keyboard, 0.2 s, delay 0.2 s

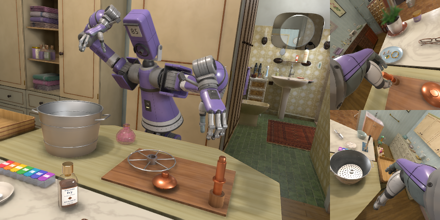R -370 61 1360, 0 100 0, -81 0 -59, 96, tips 15 -12 123, 21 106 124, 4 106 125, -13 107 122. L 156 260 763, 0 100 2, -29 -1 96, 42, tips 15 -18 124, 21 -75 125, 4 -75 125, -12 -75 121. Base. Camera 505, 2 25 97, 100 -9 0

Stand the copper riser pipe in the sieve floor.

L> d14 f12 s8 x1
